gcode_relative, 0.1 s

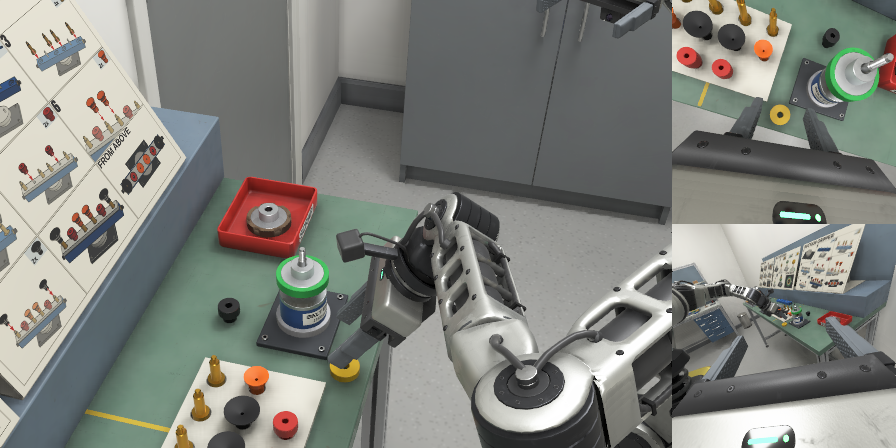R 378 -181 261, 18 98 -7, 98 -18 -6, 110. L 409 338 63, 49 25 -83, 45 -89 0, 58. Base. Camera 34 909 807, 43 -63 -65, -82 -57 1

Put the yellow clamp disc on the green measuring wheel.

T2 G91 G1 X0.2 Y-0.1 Z-3.9 A0.0 B0.2 C0.2 S58.0
